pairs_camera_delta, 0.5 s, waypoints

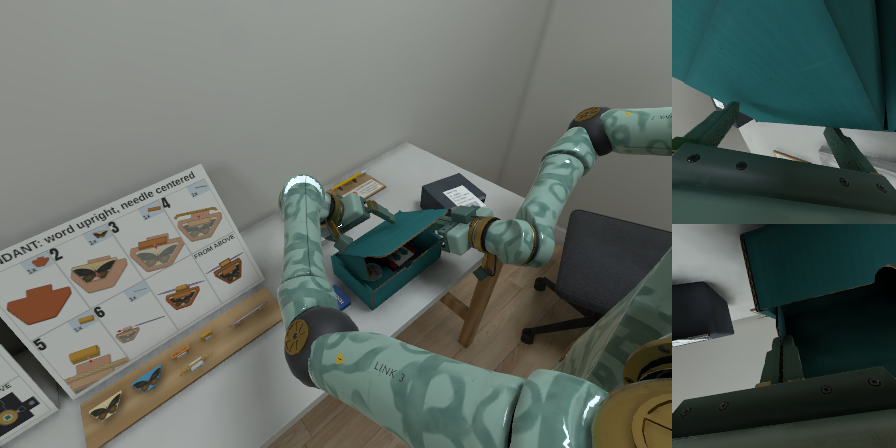R 208 -8 732, -53 -20 82, -78 48 -39, 2. L 74 14 750, 67 29 69, -73 45 52, 110. Base. Camera 1430, -10 -72 -69

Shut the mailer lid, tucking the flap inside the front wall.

R: position x=+0 y=+0 z=+1 grip=-2 | L: position x=+0 y=+6 z=+5 rotation rx=+0.0 ry=+0.0 rz=+0.0 | base forward=+0 left=+0 turn_left=+0.0
